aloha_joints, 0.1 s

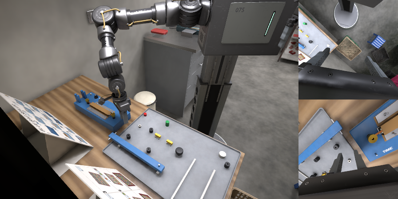R joints 64 87 -98 106 -53 -8 -18, 324 -565 92, 8 6 -100, -83 -55 -10, 35. L joints 136 20 -87 140 -64 41 -140, 295 112 466, 0 0 -100, 0 100 0, 110. Torso joints 891. Camera 922 -393 714, -77 -5 -64, -5 100 -2
[2.375, 0.355, -1.527, 2.438, -1.116, 0.708, -2.440, 1.00, 1.125, 1.525, -1.707, 1.853, -0.918, -0.142, -0.315, 0.32, 0.891]

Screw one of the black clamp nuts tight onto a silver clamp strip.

[2.376, 0.355, -1.524, 2.441, -1.114, 0.709, -2.435, 1.00, 1.175, 1.344, -1.740, 1.735, -1.008, -0.163, -0.514, 0.32, 0.891]
